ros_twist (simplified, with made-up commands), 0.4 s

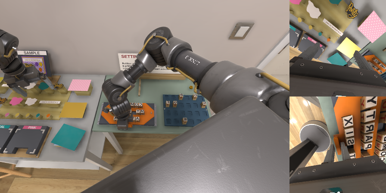R 407 -77 35, 0 0 -100, 86 -50 0, 21. L 701 236 205, 1 0 -100, -10 -100 0, 110. Base. Head -28 55. Camera 113 -34 715, 50 -27 -82, -47 -88 0

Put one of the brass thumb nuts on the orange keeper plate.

right_twist: {linear: {x: 0.027, y: -0.170, z: 0.084}, angular: {x: -0.01, y: -0.02, z: 0.00}}
right_gripper: {position: 0.036}
left_twist: {linear: {x: 0.000, y: 0.000, z: 0.000}, angular: {x: 0.00, y: 0.00, z: 0.00}}
left_gripper: {position: 0.110}
cmd_vel: {linear: {x: 0.000, y: 0.000}, angular: {z: 0.000}}
head: {pan: 0.00, tilt: 0.00}
